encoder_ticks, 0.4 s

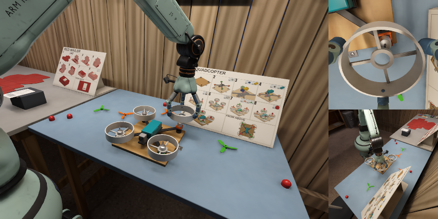R joints 31 29 90 6 52 7, 447 -281 122, 0 -1 -100, 74 -67 1, 99, tips 0 -60 147, 49 28 147, -49 28 147. Torso joints 218. Base. Camera -109 -419 406, 83 33 -45, 40 -92 7
2403,2382,3067,2116,2644,2133,99,0,-60,147,49,28,147,-49,28,147,218,0,0,2048

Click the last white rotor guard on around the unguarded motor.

2399,2390,3064,2124,2637,2138,84,0,-42,146,27,15,144,-26,16,144,218,0,0,2048
